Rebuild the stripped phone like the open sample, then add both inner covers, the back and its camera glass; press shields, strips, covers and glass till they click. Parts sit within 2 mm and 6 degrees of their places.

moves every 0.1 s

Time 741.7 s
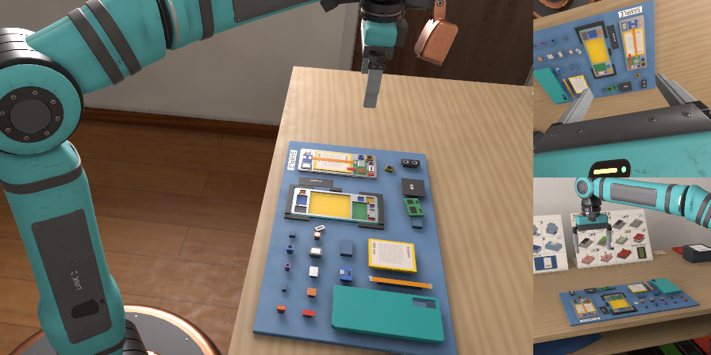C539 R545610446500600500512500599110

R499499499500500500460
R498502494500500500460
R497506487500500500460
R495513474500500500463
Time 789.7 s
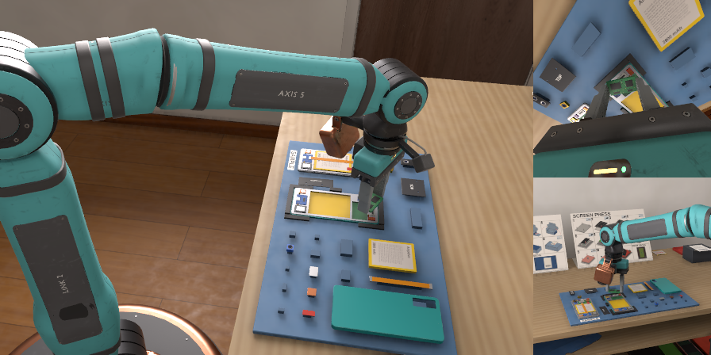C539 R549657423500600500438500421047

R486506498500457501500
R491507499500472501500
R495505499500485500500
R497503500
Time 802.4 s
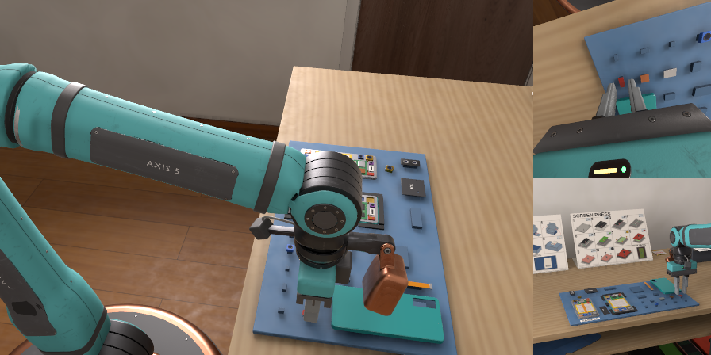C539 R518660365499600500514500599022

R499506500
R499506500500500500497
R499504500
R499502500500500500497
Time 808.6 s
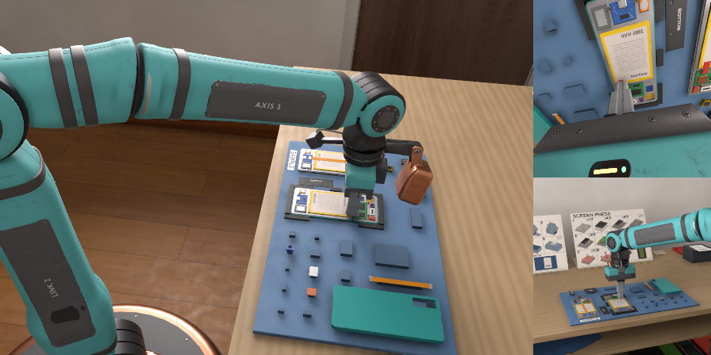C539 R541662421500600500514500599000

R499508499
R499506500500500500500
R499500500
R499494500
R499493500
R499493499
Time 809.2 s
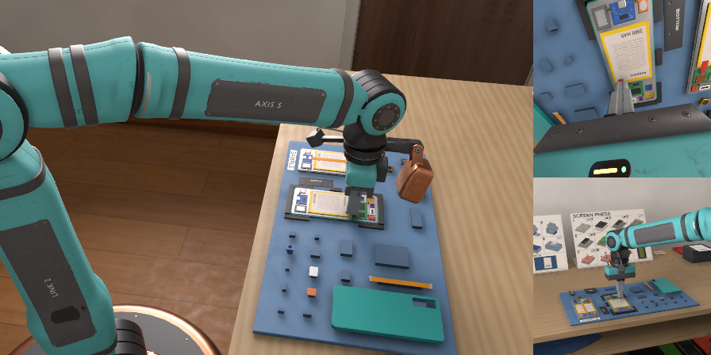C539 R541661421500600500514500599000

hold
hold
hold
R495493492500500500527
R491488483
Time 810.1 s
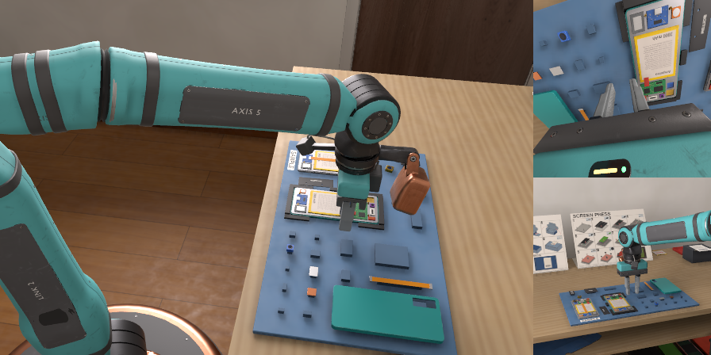C539 R535657408500600500514500599027

R474499447
R474499447
R474500447
R474499448
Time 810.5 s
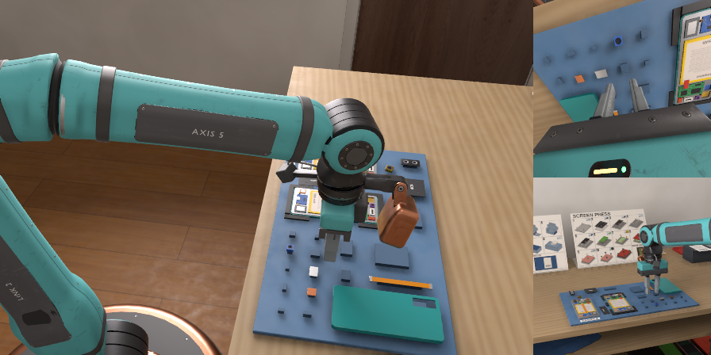C539 R526657390500600501514499599027

R477502454
R481504462
R487506474
R492506484
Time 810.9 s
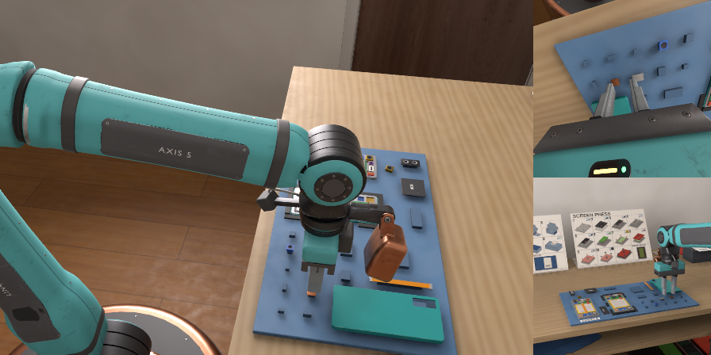C539 R520658377500600501515499599027

hold
hold
hold
hold
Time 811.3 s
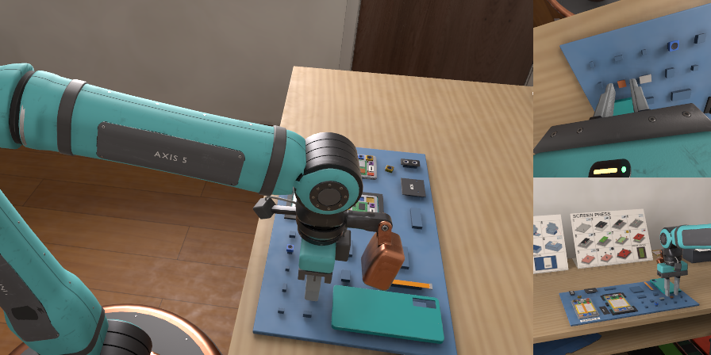C539 R519660375500600500514500599027

R499503500500500500497
R499506499
R499506499500500500497
R499504500
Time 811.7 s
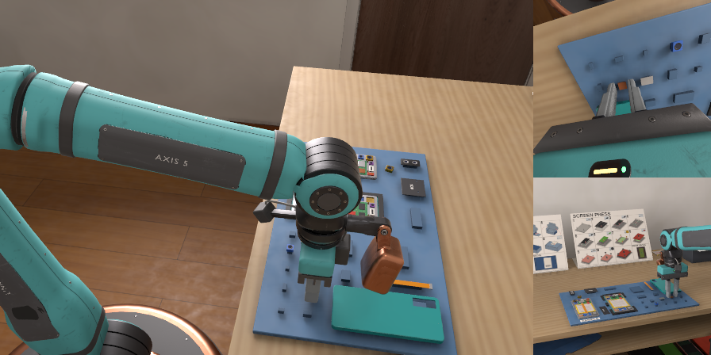C539 R519661375499600500514500599021

R499501500500500499497
hold
R499499500500500500497
hold
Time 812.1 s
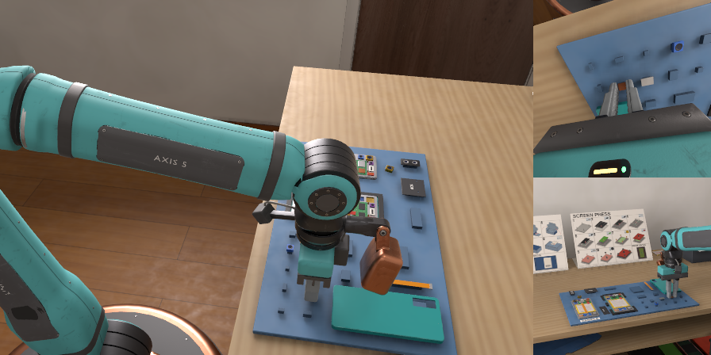C539 R519662375500600500514500599015

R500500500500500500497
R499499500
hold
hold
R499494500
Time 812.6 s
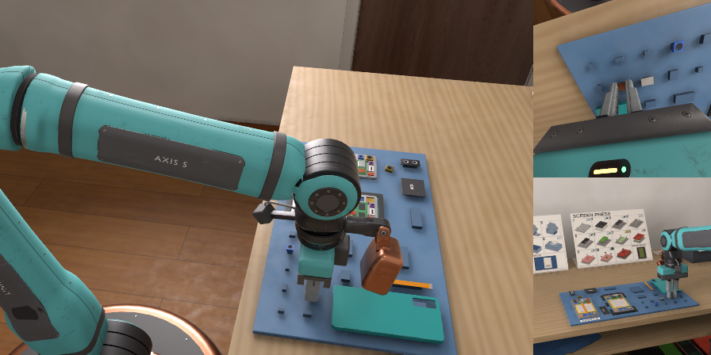C539 R519662375500600500514500599013

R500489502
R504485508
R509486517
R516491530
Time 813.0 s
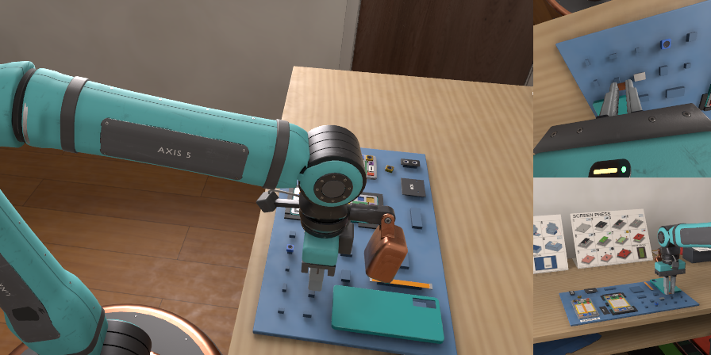C539 R521658378500600500514500599014

R523495541
R528498548
R529499551
R529499552
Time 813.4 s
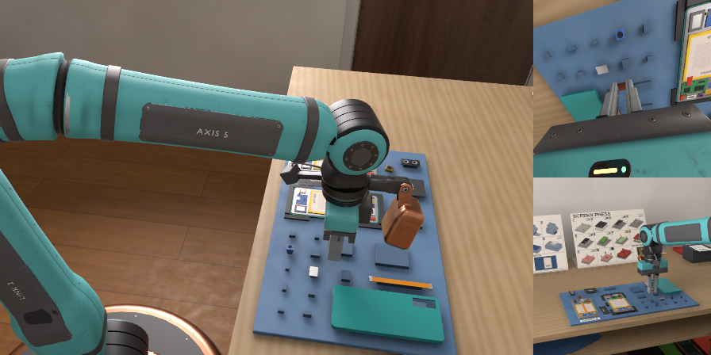C539 R530657394500600500514500599014

R529499553
R529499553
R529500551
R526503545
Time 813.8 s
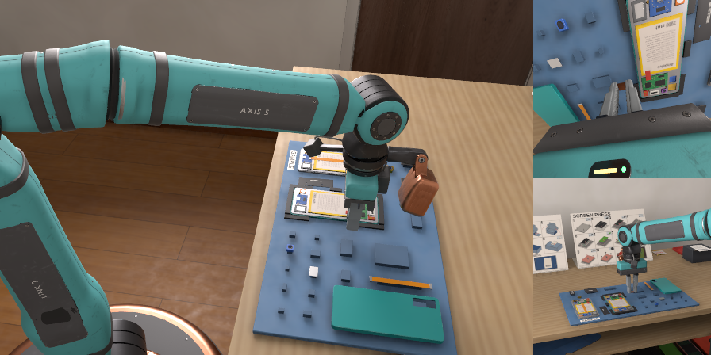C539 R540657411500600500514501599013

R521506537
R514508526
R508507516
R503505507
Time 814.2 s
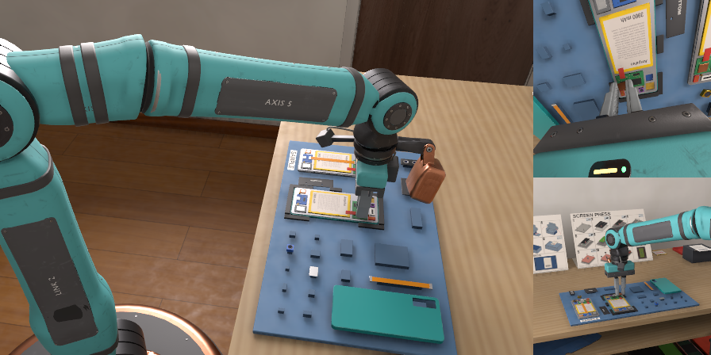C539 R545660420500600500514500599013

hold
hold
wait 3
R499500500
R500502500
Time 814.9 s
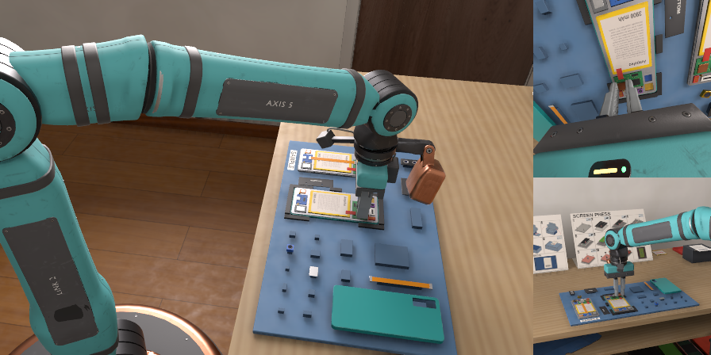C539 R545660420500600500514500599013

R500503500
hold
R499501499
hold
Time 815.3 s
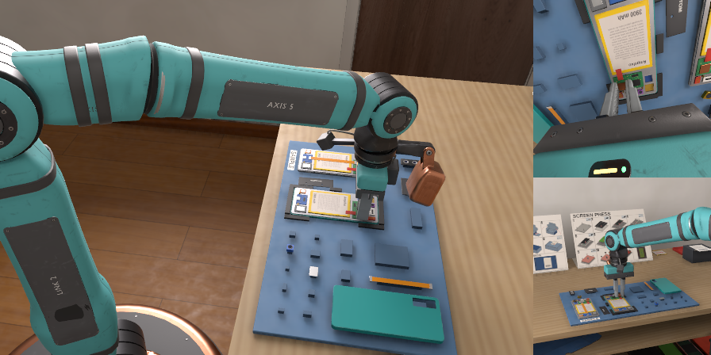C539 R545662420500600500514500599013

hold
hold
R499499500500500500504
hold
hold
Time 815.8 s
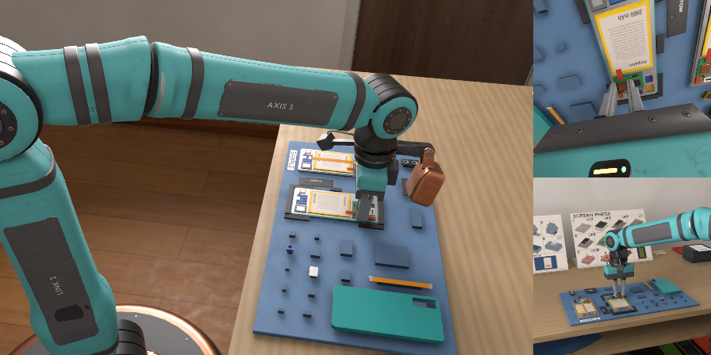C539 R545662420500600500514500599017

R499497499
R499495499
R499494499
hold
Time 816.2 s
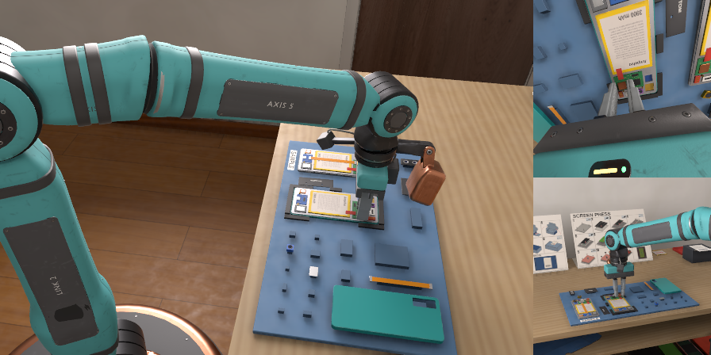C539 R545661420500600500514500599017

R499498500
hold
hold
R499499500500500500482
hold
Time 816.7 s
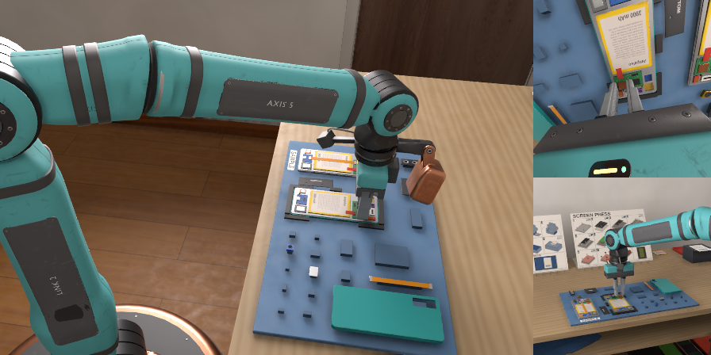C539 R545661420500600500514500599005

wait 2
R499499499
R499501499
R499503499
R499505500
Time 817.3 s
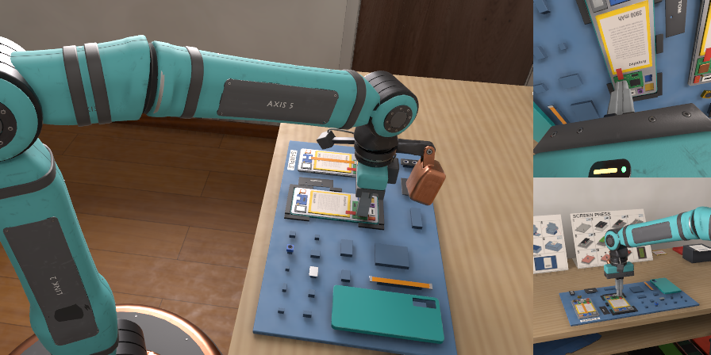C539 R545661420500600500514500599000

R499506500
R499508500
R499508500
hold
R499504500
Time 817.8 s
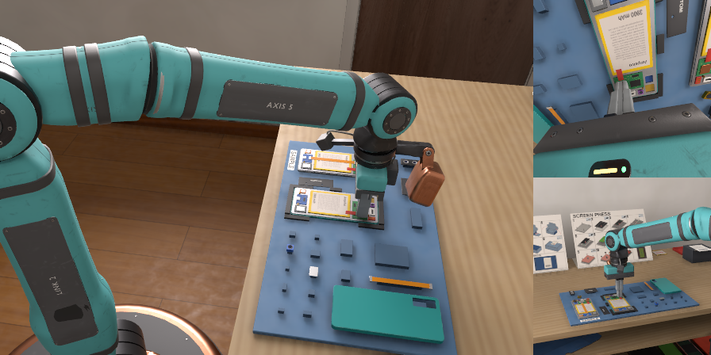C539 R545662420500600500514500599000

R499497500
R499493500
hold
R499494499
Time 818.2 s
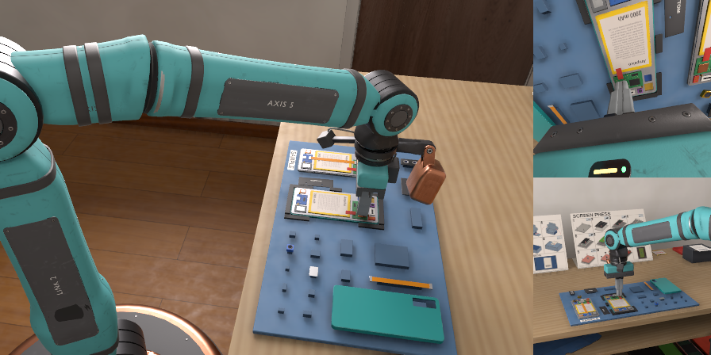C539 R545660420500600500514500599000

hold
hold
hold
R494493493500491500527
R488488484500480500500
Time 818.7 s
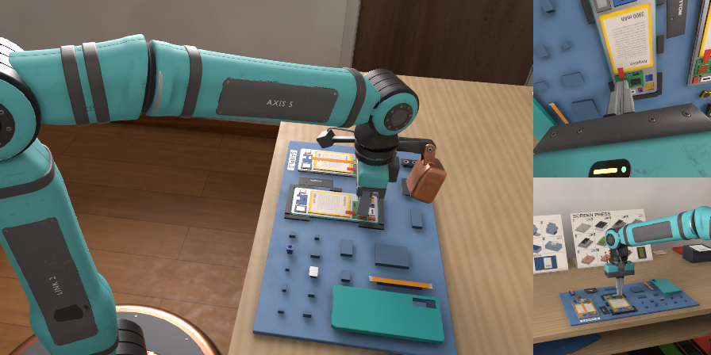C539 R545659419500600500510500600010

R478488471500464500500
R471493461500451500500
R467497456500444500500
R467499454500441500500
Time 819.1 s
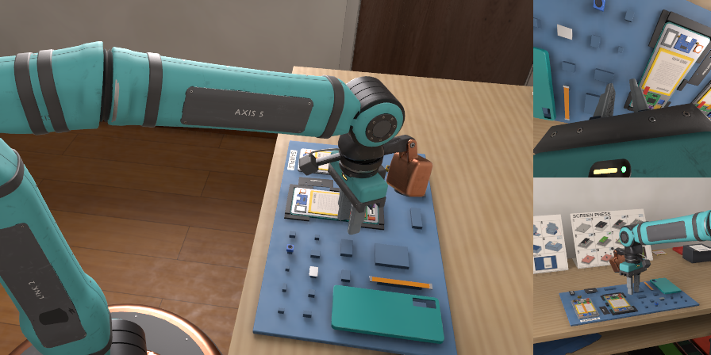C539 R536657406500600500456500590027

R467499454500441500500
R467499454500441500500
R468500458500445500500
R472503463500451500500
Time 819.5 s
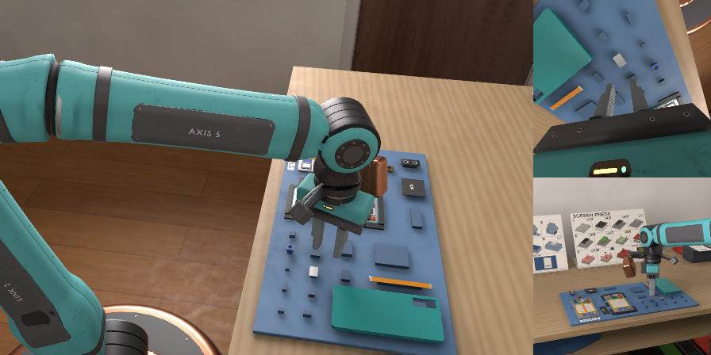C539 R525657392500600500410500543027

R478506471500462500500
R486506481499475500500
R492505489499486500500
hold
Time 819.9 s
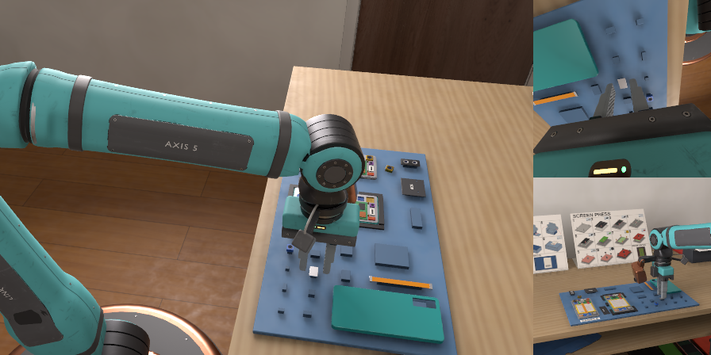C539 R521659385500600500401500516027

hold
hold
hold
R499502500500500500497
R499505500
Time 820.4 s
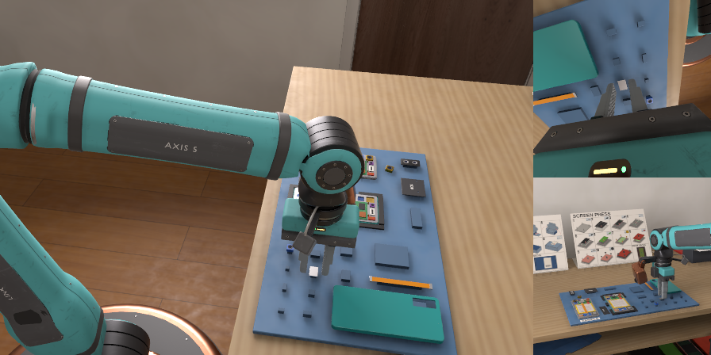C539 R520660385500600500401500515024

R499506500500500500497
R499505500
R499502501500500500497
hold
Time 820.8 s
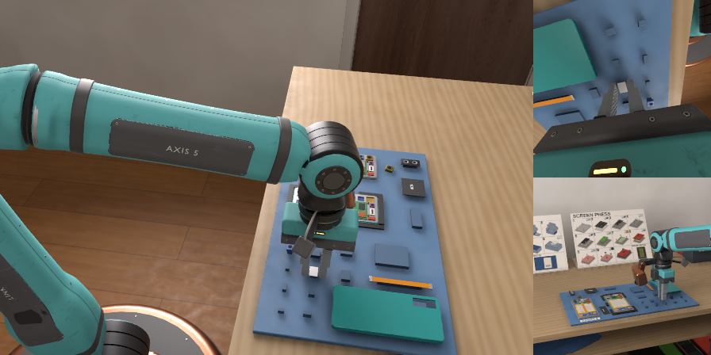C539 R520662385500600500401500515018

R499499500500500500497
R499499500
R499499500500500500497
hold
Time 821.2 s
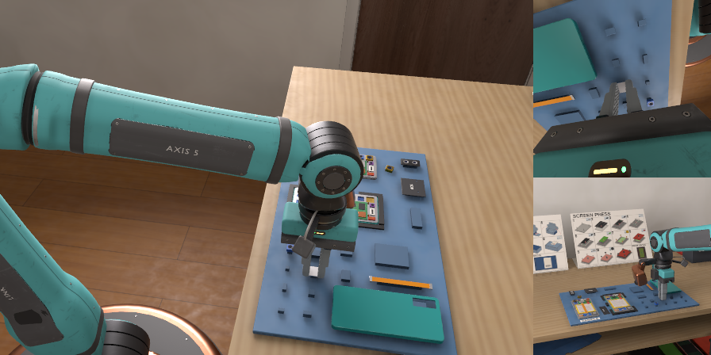C539 R520662385500600500401500515013

hold
R499494500
R500489501
R504485508
R511486518
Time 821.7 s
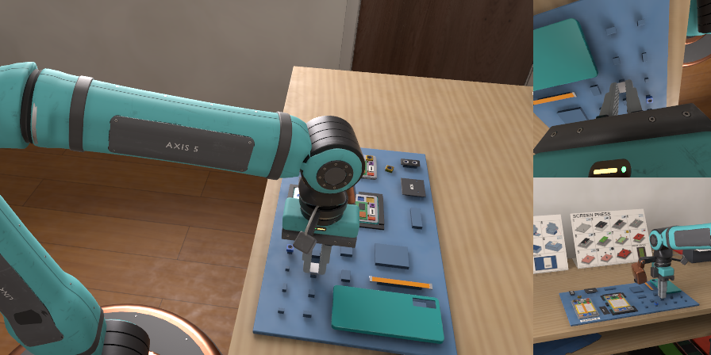C539 R521659385500600500401500515013

R520491533
R529495546
R533498554
R535499557
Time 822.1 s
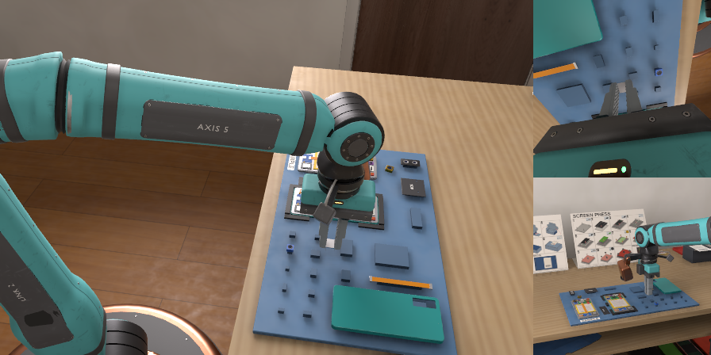C539 R529657399499600499401500515013

R535499558
R535500557
R531502550501500499500
R526505541
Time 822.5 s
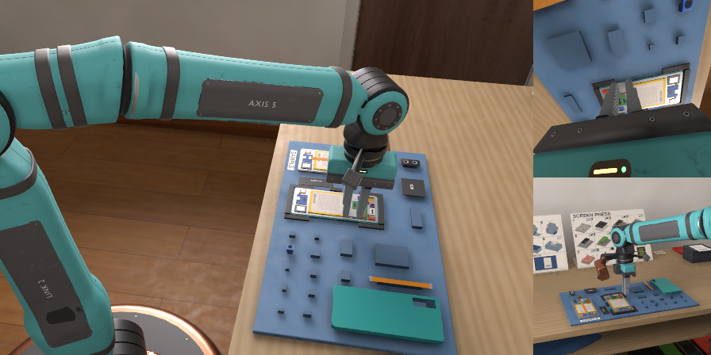C539 R541657417499600499401499515013

R517507528
R510507517
R504504508
R501501503
